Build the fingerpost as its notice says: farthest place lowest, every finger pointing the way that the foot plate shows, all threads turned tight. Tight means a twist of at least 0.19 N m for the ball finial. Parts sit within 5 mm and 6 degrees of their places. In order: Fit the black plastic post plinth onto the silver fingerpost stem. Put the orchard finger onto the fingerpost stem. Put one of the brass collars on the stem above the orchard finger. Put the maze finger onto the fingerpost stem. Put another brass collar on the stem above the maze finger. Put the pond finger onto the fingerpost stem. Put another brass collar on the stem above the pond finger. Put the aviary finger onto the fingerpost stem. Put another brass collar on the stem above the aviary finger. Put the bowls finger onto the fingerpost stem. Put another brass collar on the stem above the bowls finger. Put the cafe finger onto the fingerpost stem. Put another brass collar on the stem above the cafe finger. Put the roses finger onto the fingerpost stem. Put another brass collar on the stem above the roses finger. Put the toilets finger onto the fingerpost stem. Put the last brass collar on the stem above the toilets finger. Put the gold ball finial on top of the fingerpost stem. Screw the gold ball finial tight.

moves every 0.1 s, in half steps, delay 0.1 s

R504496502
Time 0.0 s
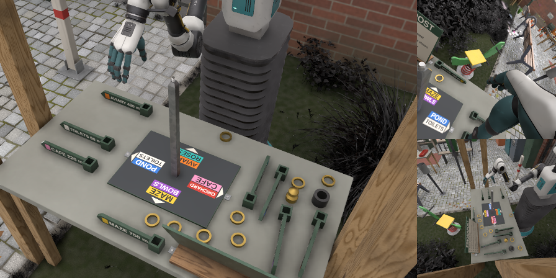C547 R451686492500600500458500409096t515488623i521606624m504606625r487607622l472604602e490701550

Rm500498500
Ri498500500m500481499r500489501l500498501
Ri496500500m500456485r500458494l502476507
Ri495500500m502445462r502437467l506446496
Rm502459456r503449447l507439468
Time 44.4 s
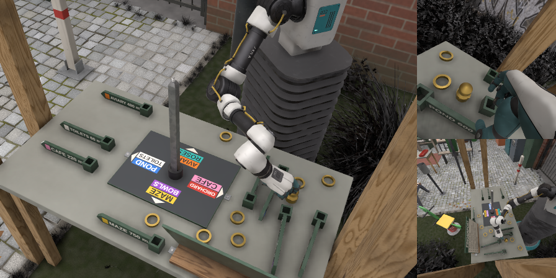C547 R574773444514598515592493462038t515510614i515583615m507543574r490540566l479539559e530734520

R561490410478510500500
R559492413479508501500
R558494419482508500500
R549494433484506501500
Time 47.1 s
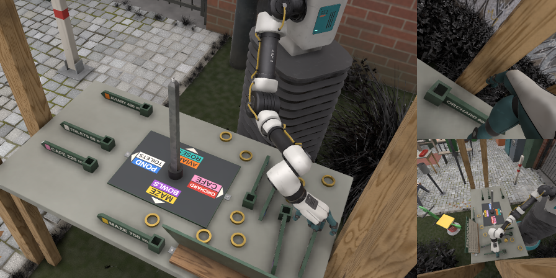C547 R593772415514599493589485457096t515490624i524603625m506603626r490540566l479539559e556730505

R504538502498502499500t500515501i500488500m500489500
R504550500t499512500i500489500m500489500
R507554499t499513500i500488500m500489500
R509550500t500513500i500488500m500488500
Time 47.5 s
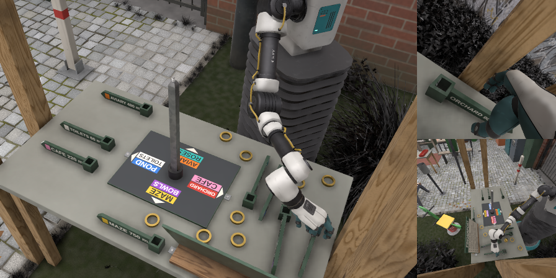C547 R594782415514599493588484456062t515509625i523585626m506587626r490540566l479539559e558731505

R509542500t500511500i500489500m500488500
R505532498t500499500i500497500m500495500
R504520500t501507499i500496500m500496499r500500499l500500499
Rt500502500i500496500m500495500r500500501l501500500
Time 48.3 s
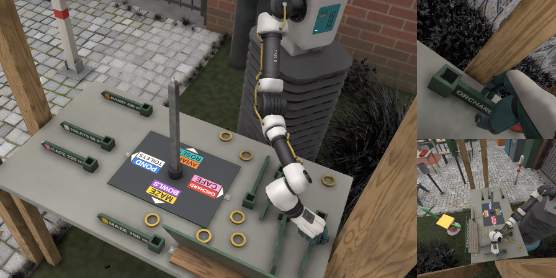C547 R595790414514599493588484456029t515526623i523570625m506571624r490540565l479539559e561729504

Rt501513501i499494501m498493502r500500501l500500501
Rt503518497i499487496m498493501
Rt504522494i499487496m499493501r500500501
Rt504520493i499487496m499493501
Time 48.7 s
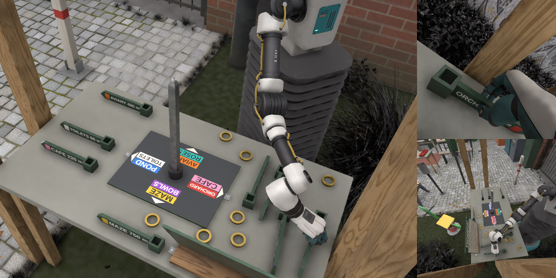C547 R595790414514599493588484456008t517540623i522562624m503563626r490540566l479539560e561729504

Rt504527487i499487495m500493500
Rt504528485m501492500
Rm501490498
Ri499485494
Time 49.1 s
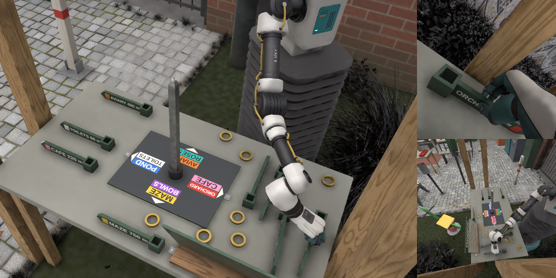C547 R595790414514599493588484456006t518543622i523564625m503564630r490540566l479539560e561729504

Rt503524487
Ri498483494m501489496
hold
hold
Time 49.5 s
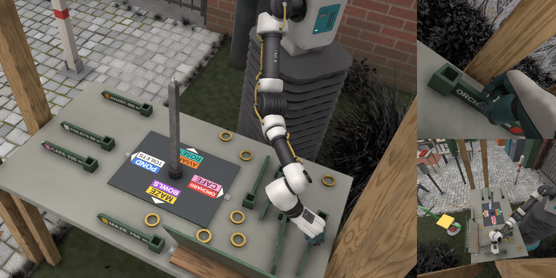C547 R595790414514599493588484456005t519544622i523565625m503563630r490540566l479539560e561729504

R501478503
R500458504500498500500
R495436506500496500500
R487424513501494503500
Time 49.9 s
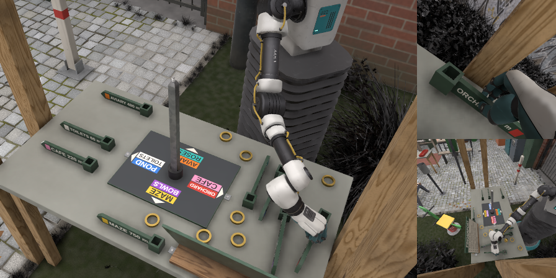C547 R595784415514599493589484457005t519544622i523565625m504563629r490540566l479539560e559730505

R472426524503486504500
R462438532503480504500
R459458533503478504500
R466470528503482504500
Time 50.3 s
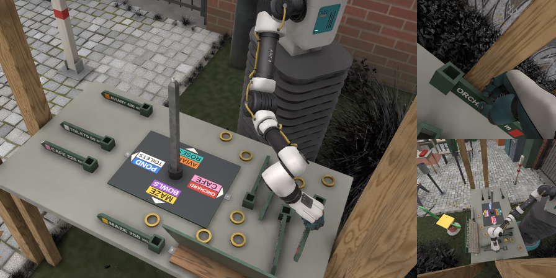C547 R588772420512599496594487468005t519544622i523565625m504563629r490540566l479539560e551730506

R482482518
hold
hold
hold
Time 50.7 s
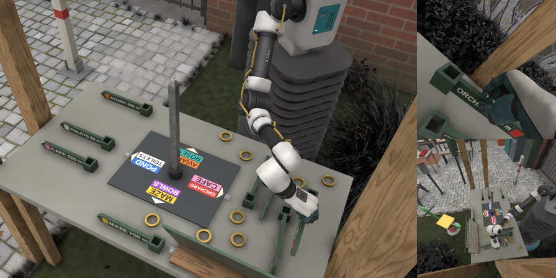C547 R585771422511599497595489471005t519544622i523565625m504563629r490540566l479539560e549730506

R486488511501494503500
R471480521500486504500
R456472534500480504500
R446468545502476505500
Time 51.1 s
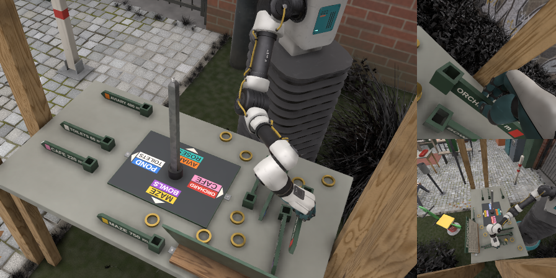C547 R580768425509600498597491479005t519544622i523565625m504563629r490540566l479539560e544729507

R437466554501474507500
R436462557500474509500
R442462558500474509500
R450464555503476508500
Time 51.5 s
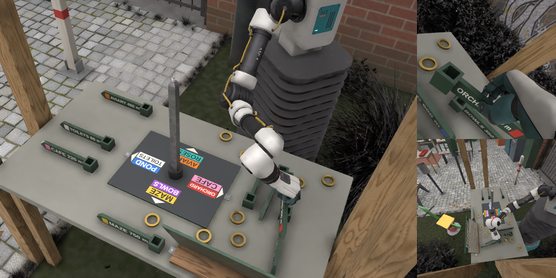C547 R568762436503600499600496497005t519544622i523565625m504563629r490540566l479539560e530727512

R462468548502482505500
R472474538502486505500
R486482524
hold
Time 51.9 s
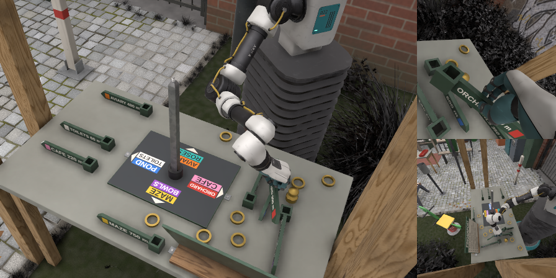C547 R561758444500600500600500508005t519544622i523565625m504563629r490540566l479539560e521724515

hold
hold
B498500501
B490499503
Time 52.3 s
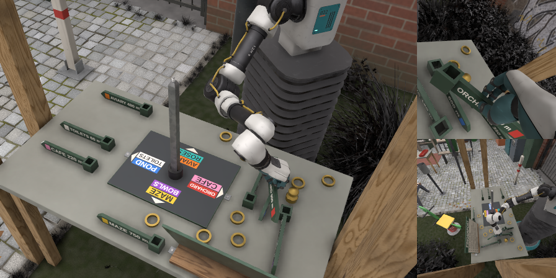C547 R561758444500600500600500507005t519544622i523565625m504563629r490540566l479539560e521724515

B479498506
B468497509
B459496512
B450495515
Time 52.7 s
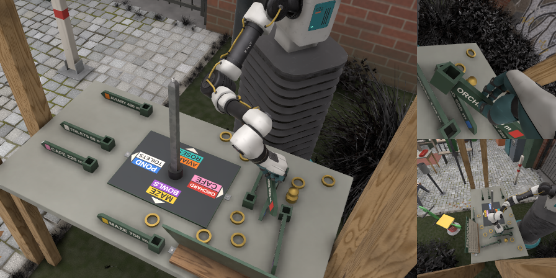C547 R559758454500600500599500510005t519544622i523565625m504563629r490540566l479539560e515723524

B444494517
B438494518
B435493519
B433493520
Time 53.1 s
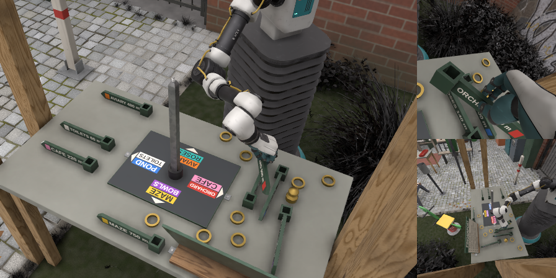C547 R553758474500600500599500515005t519544622i523565625m504563629r490540566l479539560e507723542

B433493520
B436493519
B438493518
B444494517
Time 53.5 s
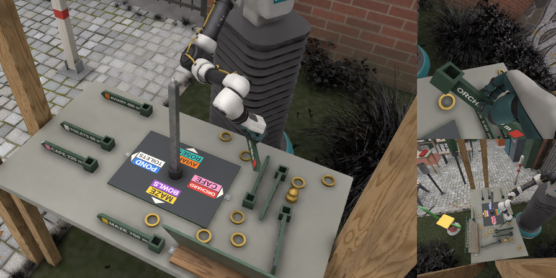C547 R545758497500600500598500521005t519544622i523565625m504563629r490540566l479539560e496724561

B452495515
B461496512
B470497509
B480498506
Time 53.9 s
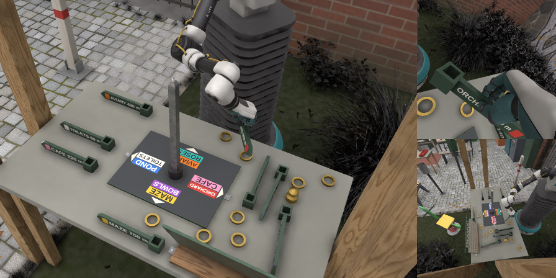C547 R540758510500600500597500525005t519544622i523565625m504563629r490540566l479539560e488724573

hold
hold
hold
hold
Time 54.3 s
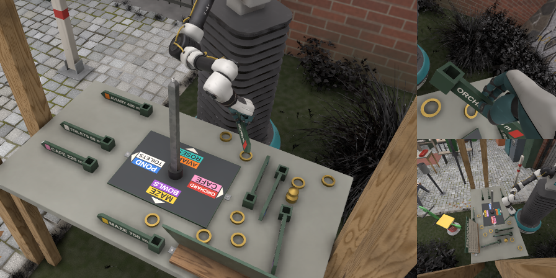C547 R540758511500600500597500525005t519544622i523565625m504563629r490540566l479539560e487724574

hold
hold
hold
hold
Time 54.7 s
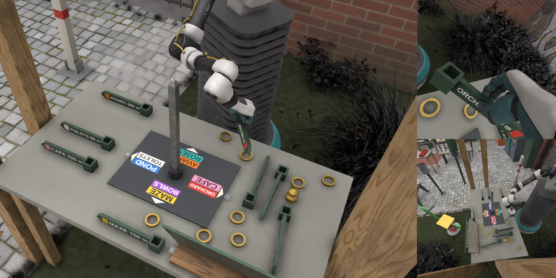C547 R539758511500600500597500525005t519544622i523565625m504563629r490540566l479539560e487724574

hold
hold
hold
R491504518498494499500
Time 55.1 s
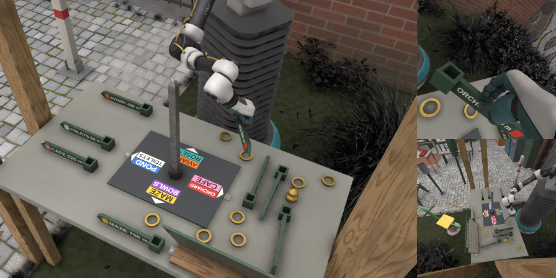C547 R540758511500600500597500525005t519544622i523565625m504563629r490540566l479539560e487724574

R481516533498488499500
R469528549499482497500
R456530556500476496500
R440528557502470496500
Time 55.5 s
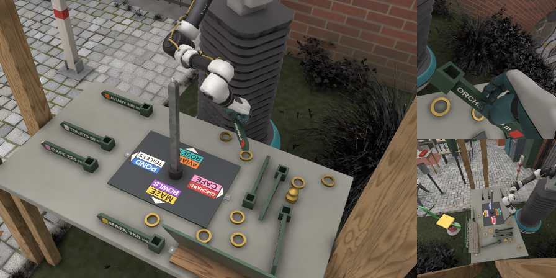C547 R534764520501600499593499536005t519544622i523565625m504562629r490540566l479539560e477721579

R426522550504468496500
R415518545507466495500
R408516541507468495500
R407518539508468493500
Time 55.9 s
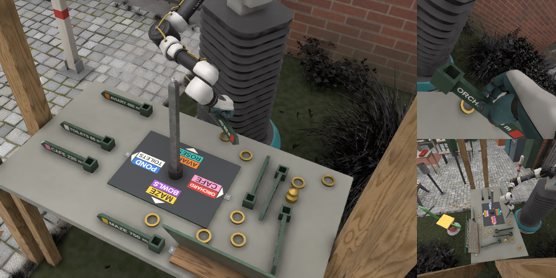C547 R517769529505600503582494557005t519544622i523565625m504562629r490540566l479539560e465712582

R409522535508470493500
R416530530508470493500
R425538525510472494500
R446542518509478496500
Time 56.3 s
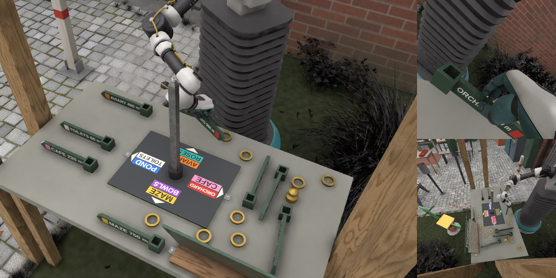C547 R500776535509599510568486572005t519544622i523565625m504562629r490540566l479539560e462709583

R468538511506486496500
R488522505
R498506504
hold
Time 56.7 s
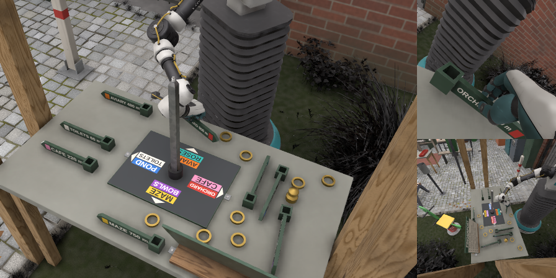C547 R496782536511599513563483575005t519544622i523565625m504562629r490540566l479539560e466714584

hold
R502506501503500499500
R502518501504500496500
R504524500505500494500
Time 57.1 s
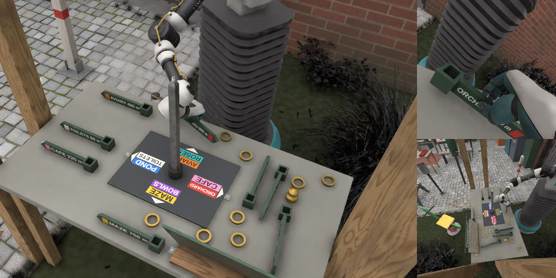C547 R496784536512598515563481575005t519544622i523565625m504562629r490540566l479539560e469717583

R503524499503498495500
R502524501502498496500
R501522503
R503512504
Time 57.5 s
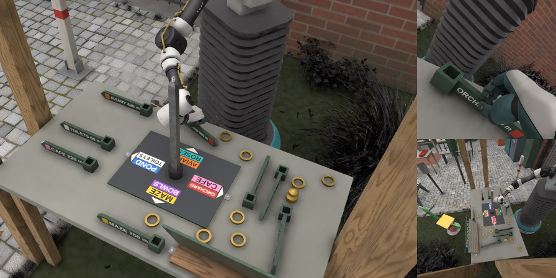C547 R496790536515597517562478575005t519544622i523565625m504562629r490540566l479539560e475722582

hold
hold
R501498503t501513494i499491497m500495498
R501496503t500501500i500499500m500499500
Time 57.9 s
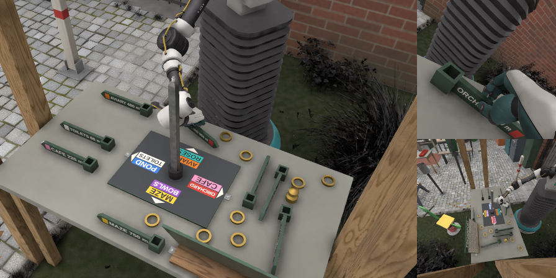C547 R496790536514598517562478575005t520543622i523565625m503562629r490540566l479539560e475722581

Rt500498500i500502500m500502500
R502490501t500496500i500504500m500504500
R500472500500502500500t499487501i500511500m500513498
R501452498500504500500t497477501i500517500m501515497
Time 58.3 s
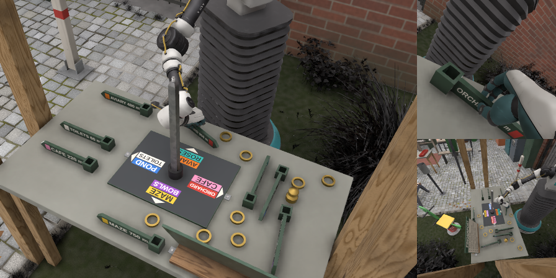C547 R496789536515597517562478575016t519538623i523570625m503568629r490540566l479539560e474721582

R502440492499514502500t497481501i501511500m502510497
R507440486498526504500t497489501i501501500m502502498
R511454483499536506500i501494500
R513474482498540508500m501498499
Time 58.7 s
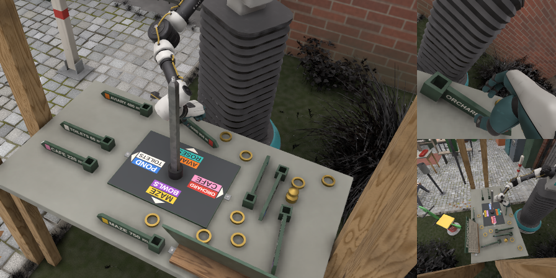C547 R497778533514598514574480564044t516519624i524578625m505577626r490540566l479539560e465712582

R514486480498540508500t499499500i500497500
R514490480498540508500
R514492480499540506500
R514494480498540508500
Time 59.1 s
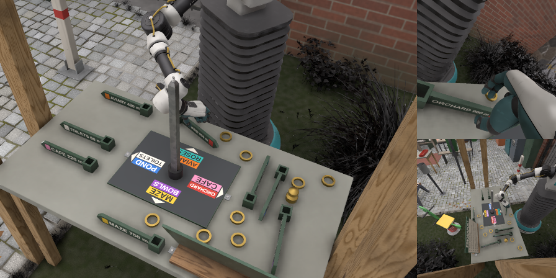C547 R500776528512599509590486541042t515518624i524576625m506575625r490540566l479539560e460705584

R515496479498540508500
R518496478498540508500
R516496477498540508500
R516496477500540509500
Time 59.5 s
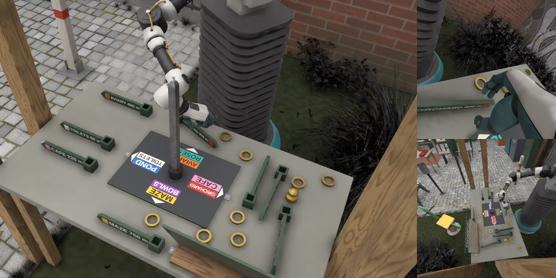C547 R503776523508600506599491514042t515518624i524575625m506575625r490540566l479539560e456699584

R516496477500540509500
R517496475499540511500
R518496473499538511500
R518498473499538511500
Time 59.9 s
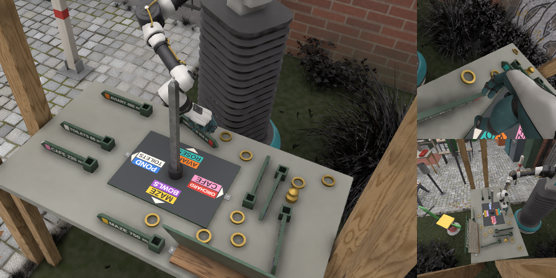C547 R505776518502600505599499486042t515518624i524575625m506575625r490540566l479539560e455697585

R519498471500540513500
R519496471500540513500
R519494471500538513500
R517494470500538513500
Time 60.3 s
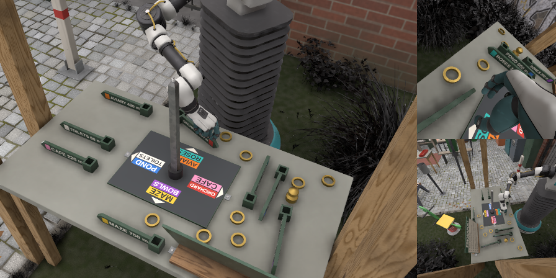C547 R508776512496600506593506463042t515518624i524575625m506575625r490540566l479539560e456701586

R518494473500540513500
R518494473501540516500
R519492476499538515500
R518492478500538513500
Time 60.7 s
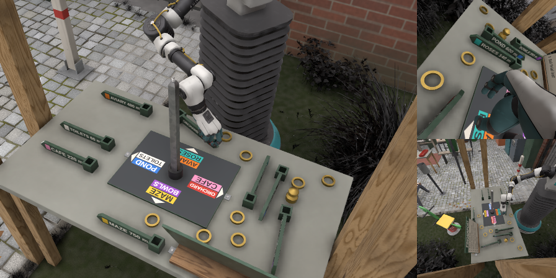C547 R512775506487599509576516437042t515518624i524575625m506575625r490540566l479539560e464716588

R515492483500538513500
R516490486500540513500
R517488488497538514500
R516486490496538513500
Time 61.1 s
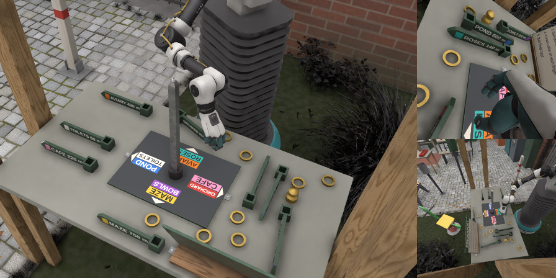C547 R514774503482597514554522419042t515518624i524575625m506575625r490540566l479539560e475727587

R516486495496538513500
R515486496496540512500
R515486501496540512500
R513484504496538513500
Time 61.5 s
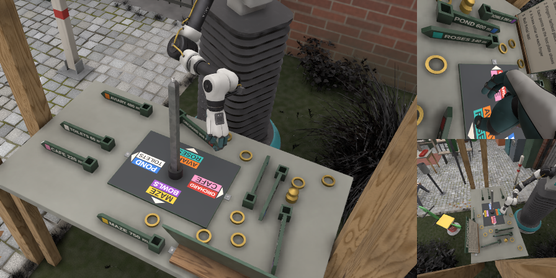C547 R517772502478596517528523407042t515518624i524575625m506575625r490540566l479539560e487734587

R513484509496538513500
R513484511494538513500
R512484513494538513500
R509486518494538513500
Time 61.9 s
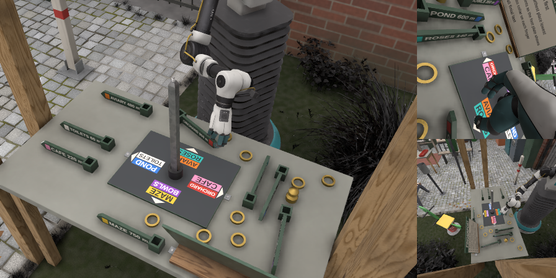C547 R520769504475595520500521402042t515518624i524575625m506575625r490540566l479539560e500740588

R506486523494540513500
R502488528492540512500
R498490530490538511500
R493492537490538511500
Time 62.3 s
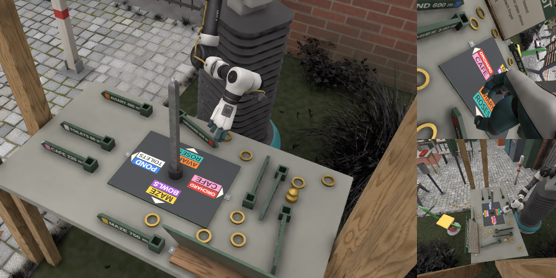C547 R520767508474594522475515404042t515518624i524575625m506575625r490540566l479539560e507743589

R486496547488536510500
R481498555487536509500
R471506566484534510500
R463510573480534508500
